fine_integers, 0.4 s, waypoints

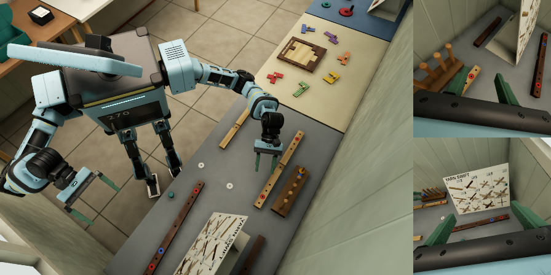R 534 -124 433, 63 53 -57, 64 -77 0, 110. L 507 468 196, 68 -37 -64, -48 -88 1, 52. Base. Camera 869 132 1240, -49 13 -86, 32 95 -4
53414,-12359,43333,-23807,-8613,-12467,11000,50689,46754,19557,25789,-6493,12139,5215,0,0,0

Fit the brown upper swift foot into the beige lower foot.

53435,-12285,43344,-23813,-8618,-12466,11000,50711,46804,19524,25782,-6488,12140,5215,161,259,-211
